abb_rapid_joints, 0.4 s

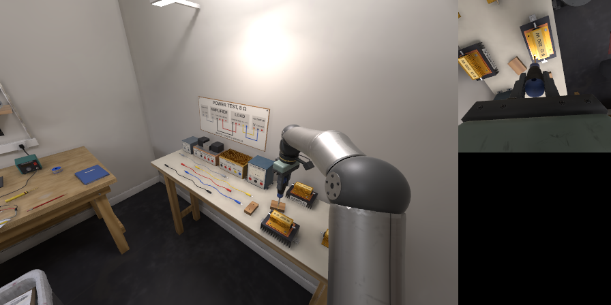R joints 4 28 10 77 -4 74 -40, 612 23 228, 2 1 -100, -71 70 0, 31. Torso joints 494. Base. Camera 23 163 684, 87 12 -47, 14 -99 0
MoveAbsJ [4.3,28.3,9.5,77.5,-4.2,73.6,-40.0], vmax, fine, tool0;
g_MoveTo 31.0;
Set_torso [494.2];
Set_base [0.0,0.0,0.0];

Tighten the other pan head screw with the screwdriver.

MoveAbsJ [11.5,30.1,20.5,76.2,-9.4,75.5,-91.6], vmax, fine, tool0;
g_MoveTo 21.6;
Set_base [-0.2,0.1,0.0];
